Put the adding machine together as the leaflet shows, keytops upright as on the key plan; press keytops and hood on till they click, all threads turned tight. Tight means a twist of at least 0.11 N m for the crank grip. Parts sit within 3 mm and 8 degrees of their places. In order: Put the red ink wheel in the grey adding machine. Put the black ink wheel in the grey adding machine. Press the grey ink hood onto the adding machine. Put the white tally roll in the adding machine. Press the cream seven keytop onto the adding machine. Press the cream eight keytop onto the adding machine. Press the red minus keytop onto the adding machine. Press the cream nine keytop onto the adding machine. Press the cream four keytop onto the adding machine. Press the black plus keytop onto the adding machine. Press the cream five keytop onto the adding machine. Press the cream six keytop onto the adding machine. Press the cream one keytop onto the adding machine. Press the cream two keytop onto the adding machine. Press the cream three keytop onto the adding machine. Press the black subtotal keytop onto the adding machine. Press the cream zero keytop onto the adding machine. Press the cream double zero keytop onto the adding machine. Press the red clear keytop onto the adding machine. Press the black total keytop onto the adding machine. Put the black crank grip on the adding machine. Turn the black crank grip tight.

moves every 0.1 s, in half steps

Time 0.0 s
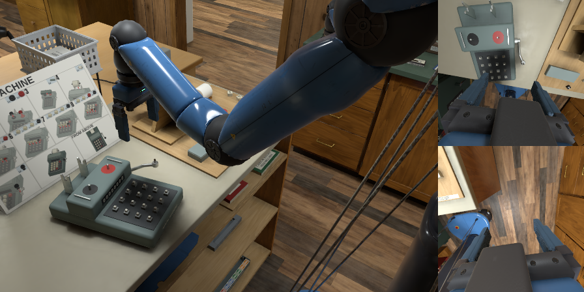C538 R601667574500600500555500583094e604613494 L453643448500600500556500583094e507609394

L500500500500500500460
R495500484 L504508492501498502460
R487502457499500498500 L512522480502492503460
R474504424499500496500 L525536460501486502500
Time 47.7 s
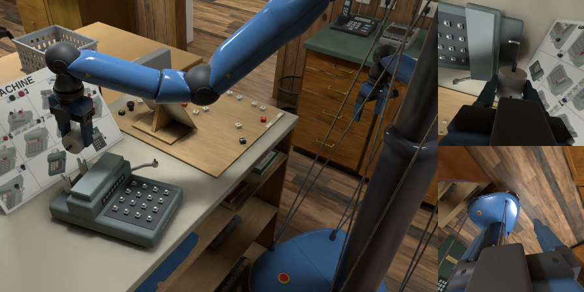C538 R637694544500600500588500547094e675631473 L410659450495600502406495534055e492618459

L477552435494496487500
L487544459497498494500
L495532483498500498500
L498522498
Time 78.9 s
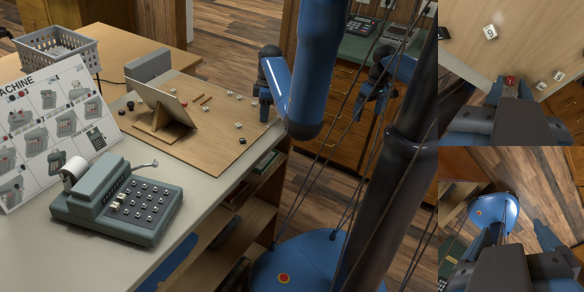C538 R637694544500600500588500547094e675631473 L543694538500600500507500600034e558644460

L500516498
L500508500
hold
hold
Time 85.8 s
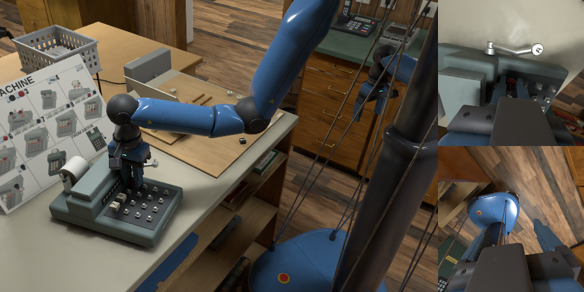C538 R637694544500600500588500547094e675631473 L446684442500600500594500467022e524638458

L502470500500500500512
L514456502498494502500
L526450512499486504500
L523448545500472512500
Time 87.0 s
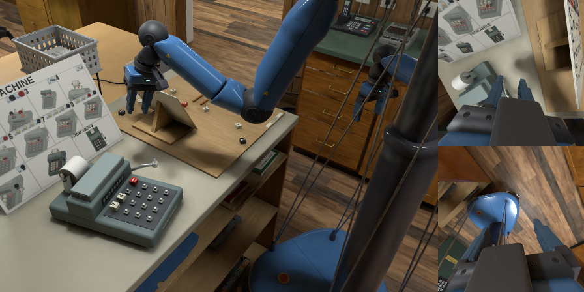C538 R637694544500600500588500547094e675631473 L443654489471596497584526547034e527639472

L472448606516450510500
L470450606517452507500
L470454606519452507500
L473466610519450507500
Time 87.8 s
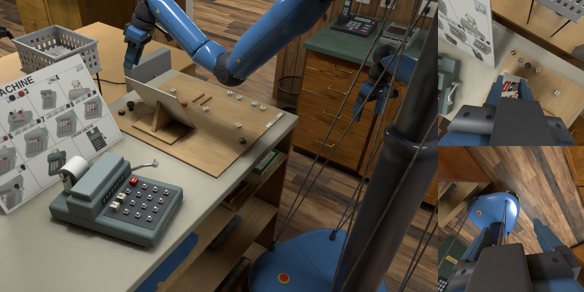C538 R637694544500600500588500547094e675631473 L431645539464593496522512597034e511626497

L486546605519452505500
L489556599517454503500
L492560588515460504500
L494552566511472502500
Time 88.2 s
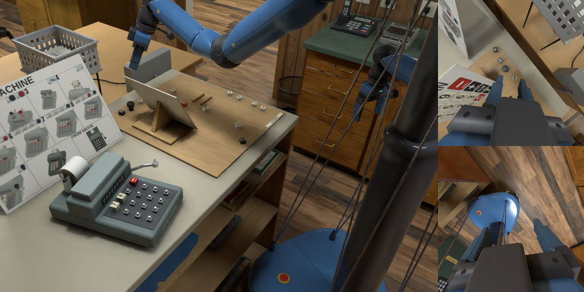C538 R637694544500600500588500547094e675631473 L429656558463593494492503600034e509618508

L498540541506486501500
L499522518502494502500
hold
hold
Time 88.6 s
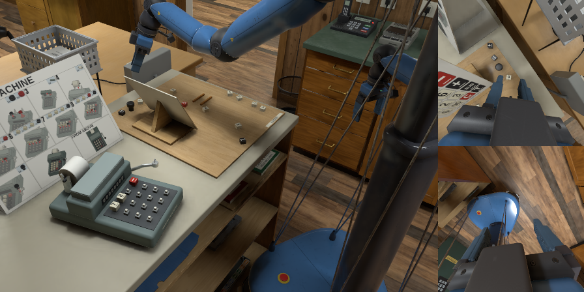C538 R637694544500600500588500547094e675631473 L429661563463593494484501599034e508614512

hold
hold
R500504500 L500504500
R500514500e500516500 L500516500e500516498
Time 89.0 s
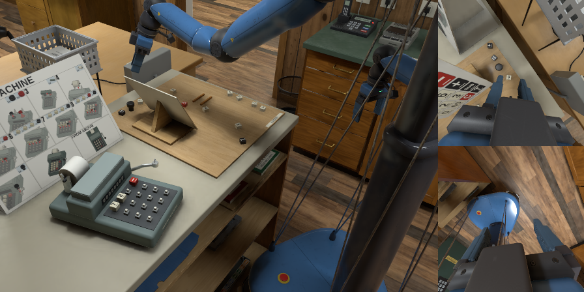C538 R637694544500600500588500547094e675631473 L429662563463593494485500599034e508615512

R500528500e500532500 L500530500e500534500
R500540500e500542500 L500542500e500542500
R500550500e500542500 L500550500e500542498
R500550500e500542500 L500550500e502542498
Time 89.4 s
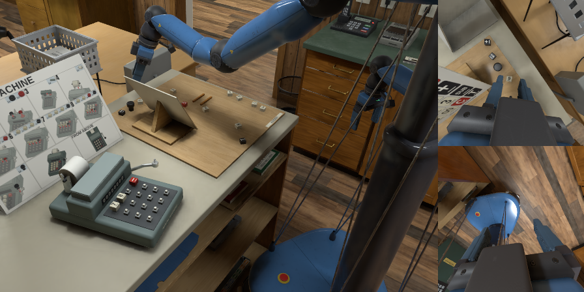C538 R637704544500600500588500547094e675639473 L429672563463593494485500599034e508623512

R500544500e500542500 L500544500e500542498
R500542500e500542500 L500540500e500542500
R500540500e500542500 L500540500e500542500
R500538500e500542500 L500540500e500542500
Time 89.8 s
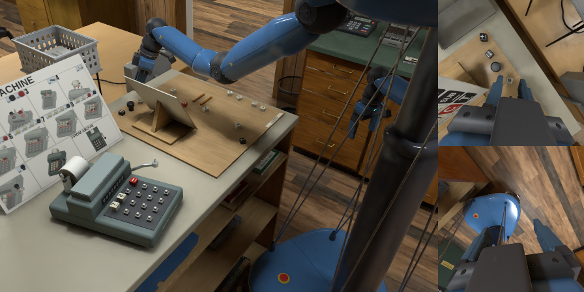C538 R637714544500600500588500547094e675649474 L429682563463593494485500599034e508632512

R500540500e500542500 L500540500e500542498
R500534500e500540500 L502532500e500542500
R500520500e500532498 L502520500e500534500
hold
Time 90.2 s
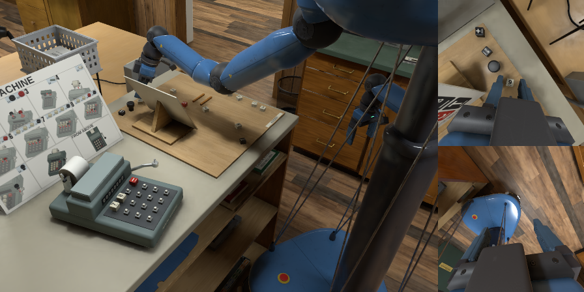C538 R637720544500600500588500547094e675657473 L429688563463593494485500599034e508641512

hold
hold
hold
hold
L498516500
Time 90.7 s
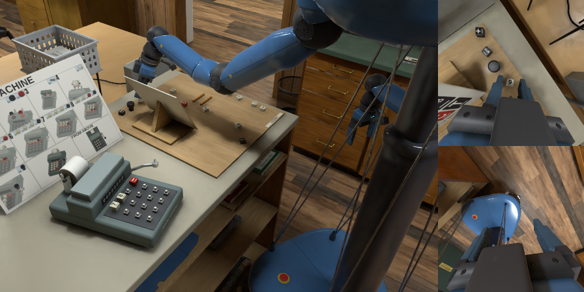C538 R637720544500600500588500547094e675658473 L429688563463593494485500599034e508641512

L496530499502502500500
L498532498
L500528500
L500518500
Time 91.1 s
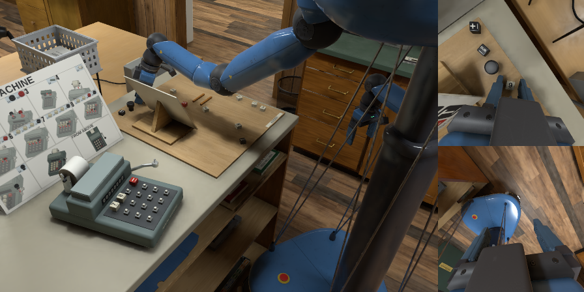C538 R637720544500600500588500547094e675658474 L428694563463593495486500599034e508642511

L500510500
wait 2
L500500500500500500466
hold
L500498500
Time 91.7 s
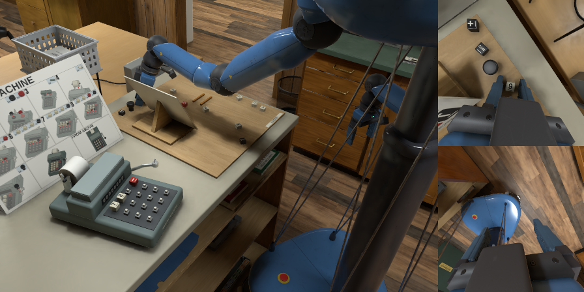C538 R637720544500600500588500547094e675658474 L428696563463593495486500599034e508642511

hold
hold
hold
hold
hold
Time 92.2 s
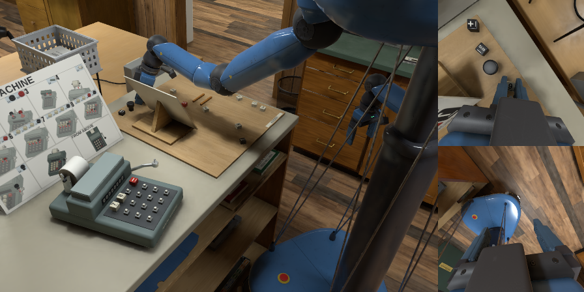C538 R637720544500600500588500547094e675658474 L428695563463593495486500599018e508642511

L500486500
L500470500
L498450500
L493430497498502500500
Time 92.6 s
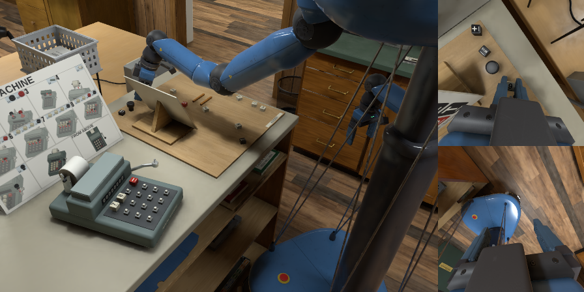C538 R637720544500600500588500547094e675658474 L428691563463593495486499599018e508641511

L482408487498504502500
L469394472498506502500
L457398448496510503500
L450412427497514505500
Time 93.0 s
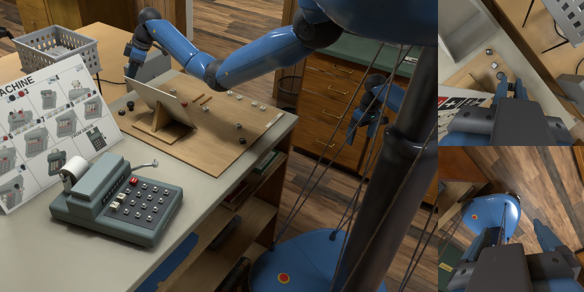C538 R637720544500600500588500547094e675658474 L422668557461592496491501600018e503638510

L449426411497516507500
L458438399497516507500
L474454389497516509500
L491466382497514509500
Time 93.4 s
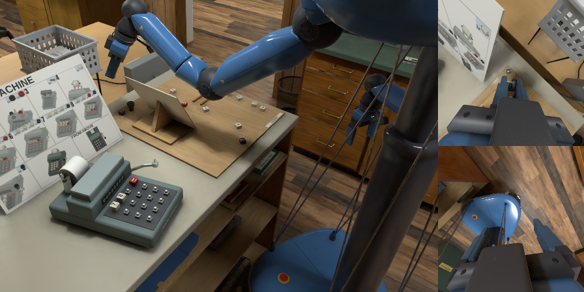C538 R637720544500600500588500547094e675658474 L413654535456590500504502600018e499641500

L515482380497512509500
L534496381499510508500
L549508385499508506500
L557514390499508504500
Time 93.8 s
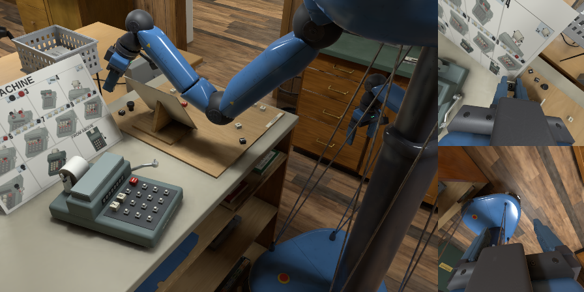C538 R637720544500600500588500547094e675658474 L420652509450587503512503599018e506653485

L564520391498508502500
L566524392498506500500
L564526393500506500500
L560530391500508498500
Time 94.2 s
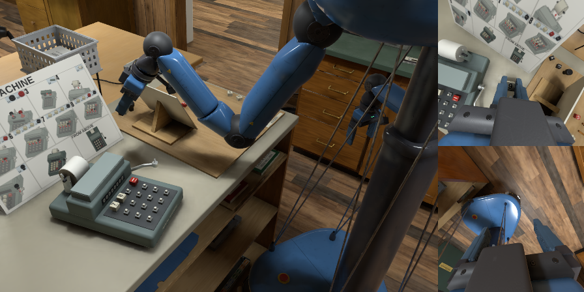C538 R637720544500600500588500547094e675658474 L434656485449586506518504598018e520663472

L553534390499508496500
L547538387499508494500
L532540386498508490500
L518544386498510488500
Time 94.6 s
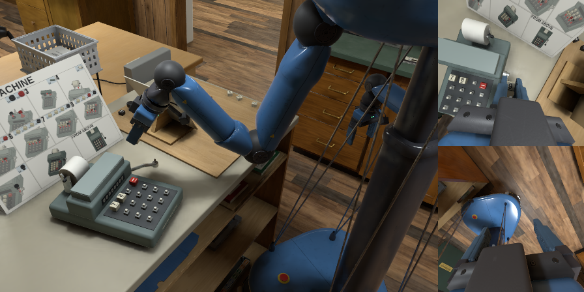C538 R637720544500600500588500547094e675658474 L444663463452587509524504597018e530667462

R500500500 L503548388500510486500
L490546396499510484500
L481540420498506488500
L478534451499504492500
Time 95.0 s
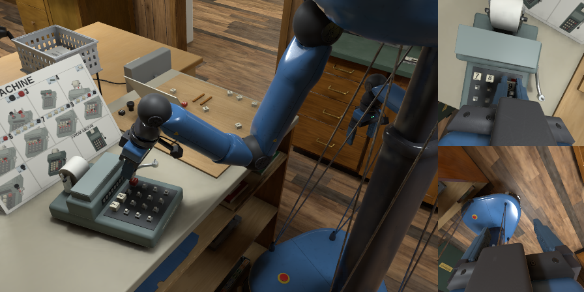C538 R637720544500600500588500547094e675658473 L444674438463592513532500595018e527665454

L486526478
L495520495
L500514502
L500508502
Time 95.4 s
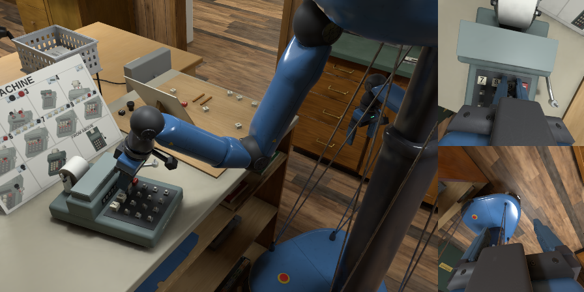C538 R637720544500600500588500547094e675658473 L442679435464593513533500594018e527665453

hold
hold
hold
hold
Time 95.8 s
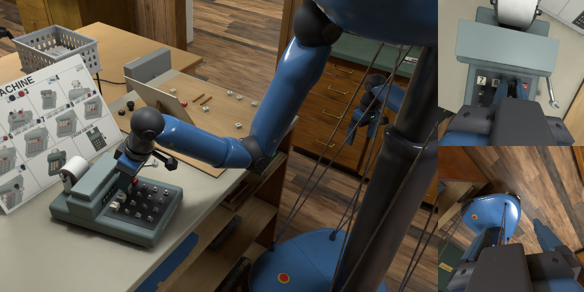C538 R637720544500600500588500547094e675658473 L442679435464593512533500594018e527665453

L502504500
L502508500
L502514500
L502520500
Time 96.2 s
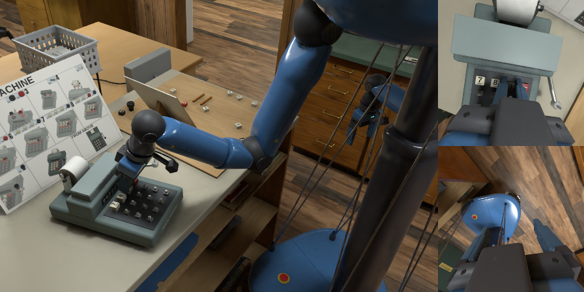C538 R637720544500600500588500547094e675658473 L442681435464592513533500594018e528666454

L502522500
L502526500
L502524500
hold
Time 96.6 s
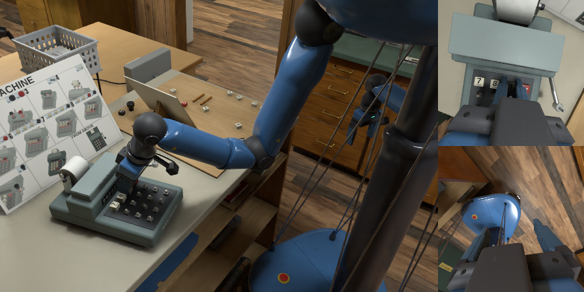C538 R637720544500600500588500547094e675658473 L442683435463592512533501594018e529666454

L502516500
L502504500
L502498500
L502496500
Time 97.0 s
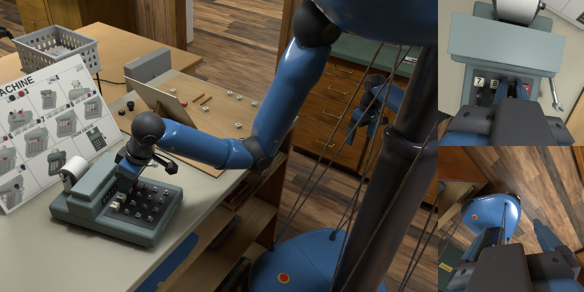C538 R637720544500600500588500547094e675658474 L442683435465593513533500594018e529666454

L502494500
R502500500
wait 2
L502498500500500500510
L502500500500500500505
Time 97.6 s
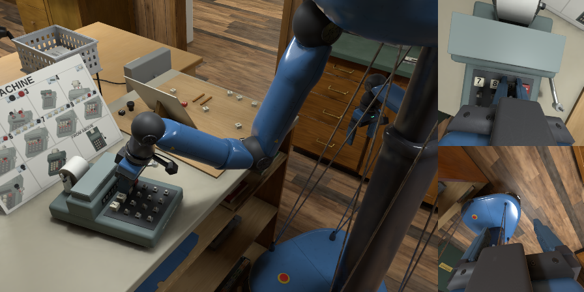C538 R637720544500600500588500547094e675658473 L442683435464593512533500594018e529666454

hold
hold
hold
hold
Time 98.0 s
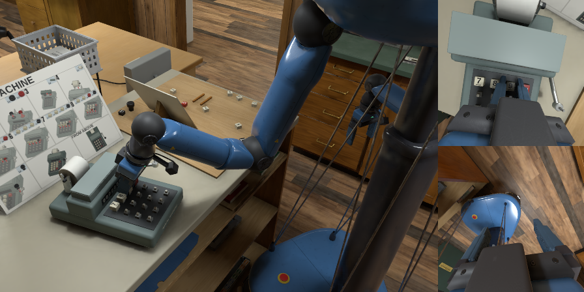C538 R637720544500600500588500547094e675658473 L442683435464593512533500594023e529666454

hold
hold
L500486500
L500470502500498500511
L506456511504496501500
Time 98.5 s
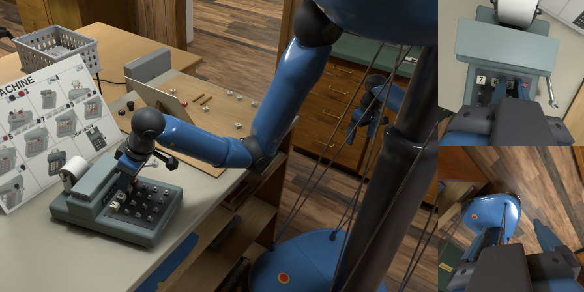C538 R637720544500600500588500547094e675658473 L442678436464593512532500595025e527665453

L516448526511492504500
L544458550519486507500
L572474574528480508500
L587488587531480503500
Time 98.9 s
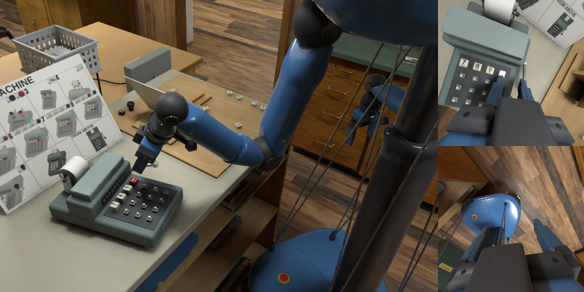C538 R637720544500600500588500547094e675658473 L453670448457588522521486597034e535668457

L590498595530482497500
L589506599527486490500
L585514604524488484500
L580520607521492478500
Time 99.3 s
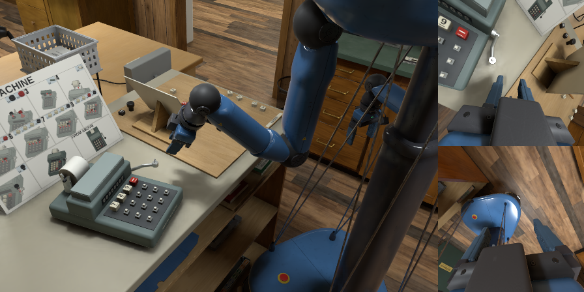C538 R637720544500600500588500547094e675658474 L472672471461586534508467594034e554671464

L576522609518494473500
L568522611516492471500
L562522612515492469500
L553520615513492468500
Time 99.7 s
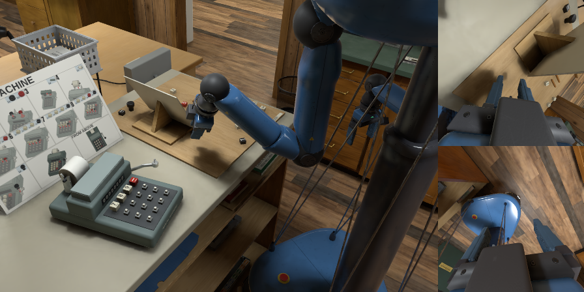C538 R637720544500600500588500547094e675658473 L487677495478588542494456590034e565671465

L545518618511490466500
L534516622509486464500
L520514624507482465500
L504512627505480465500
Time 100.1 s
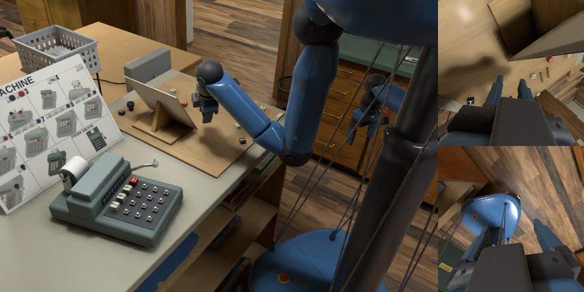C538 R637720544500600500588500547094e675658473 L492680519494589544475456586034e557671465

L492510627500478464500
L477508623498476464500
L463508621499474466500
L452508617497474466500
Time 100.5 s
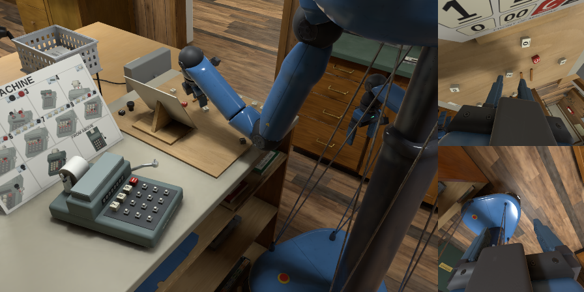C538 R637720544500600500588500547094e675658473 L486682549512589544446469578034e538668479

L443506612493472469500
L434506610491472471500
L429508604491474471500
L432510594492476475500
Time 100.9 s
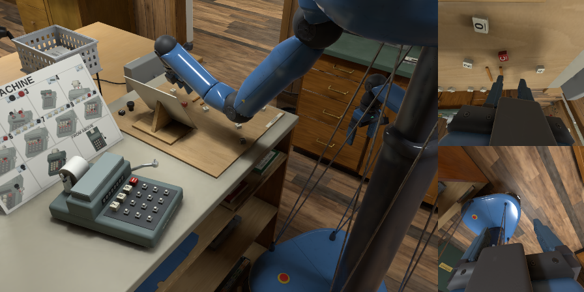C538 R637720544500600500588500547094e675658473 L471684572524588541426489567034e519656496

L435510585493478479500
L446512567496482485500
L459512547496488490500
L476512526497492496500
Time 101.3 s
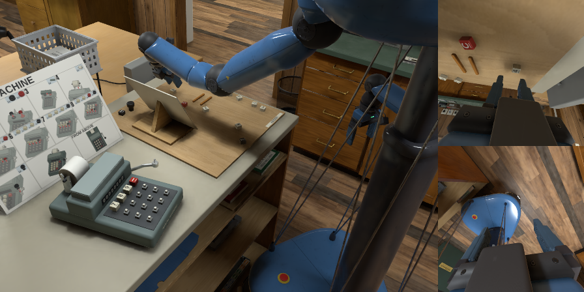C538 R637720544500600500588500547094e675658473 L461687585530586540419501558034e505641509

L490508512
L498506502
hold
hold
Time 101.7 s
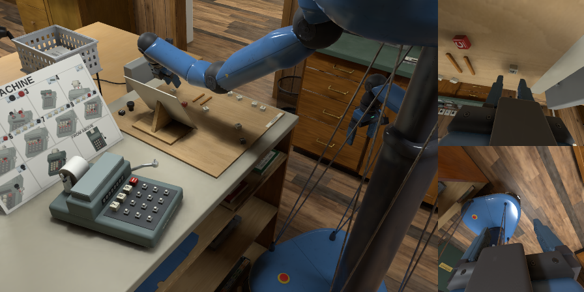C538 R637720544500600500588500547094e675658473 L460688585529587541418500558034e504639510

L498514500
L496526501500502500500
L498528500
L500524500
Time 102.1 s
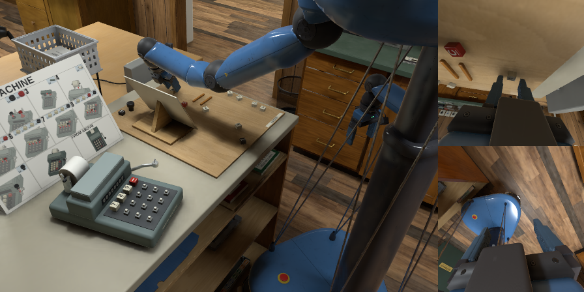C538 R637720544500600500588500547094e675658473 L460693586529587540419500558034e504639510

L500516500
L500508500
hold
hold
L500500500500500500466
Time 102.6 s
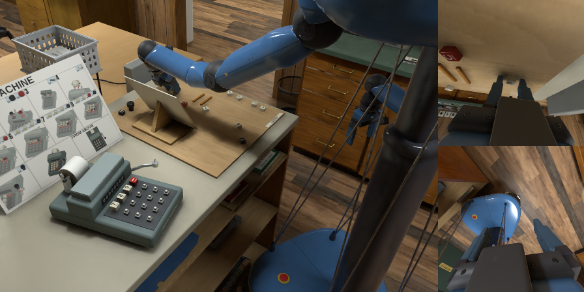C538 R637720544500600500588500547094e675658473 L460695586529587541419500558034e504638510

hold
hold
hold
hold
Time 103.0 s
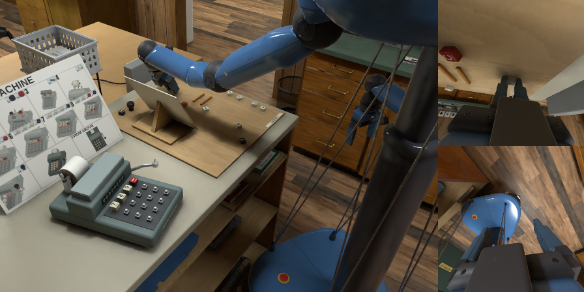C538 R637720544500600500588500547094e675658473 L460695586529587540419500558018e503638510

hold
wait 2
L500486500
L500468498
L497450492501502506500
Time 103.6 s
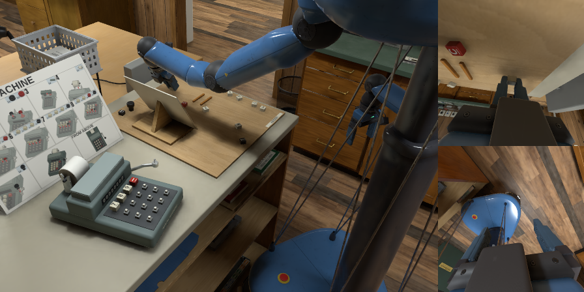C538 R637720544500600500588500547094e675658473 L460690585529587541419499558018e504639510

L492434487502508512500
L481422473504516524500
L471414458506524536500
L468418448505528544500
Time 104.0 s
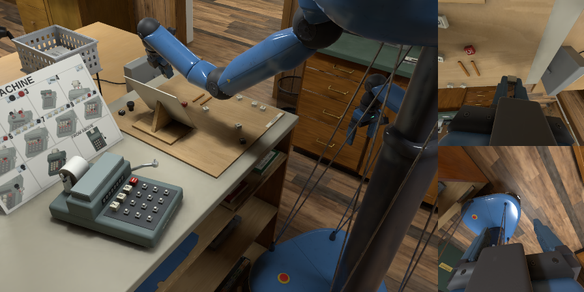C538 R637720544500600500588500547094e675658473 L456675580517590541427484567018e506643507

L465424443503530546500
L464430441499532547500
L464434439497532547500
L463440435493534548500
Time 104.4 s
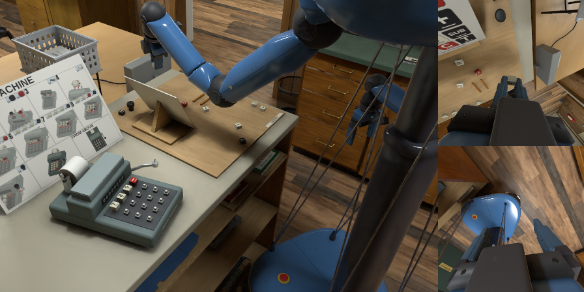C538 R637720544500600500588500547094e675658473 L447657565491591540459460582018e507646502

L465444431489536548500
L464450427485536547500
L466456424481536548500
L469462420477536546500
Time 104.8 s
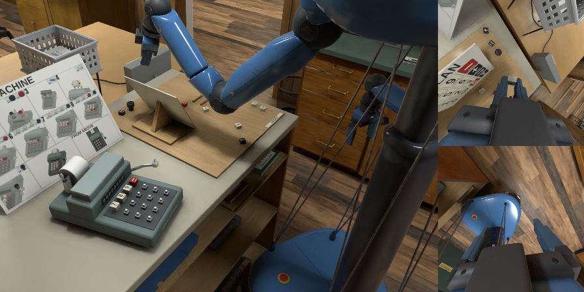C538 R637720544500600500588500547094e675658473 L440646548468588535498463593018e507649497

L472470413470536543500
L473480405466538542500
L474488401464538538500
L479498394459538533500
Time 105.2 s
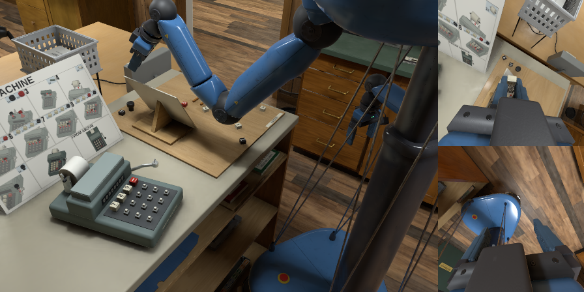C538 R637720544500600500588500547094e675658473 L435642530452584526529488595018e510654490

L484504389454538530500
L488512384453536522500
L491518382452534516500
L495524381451534510500
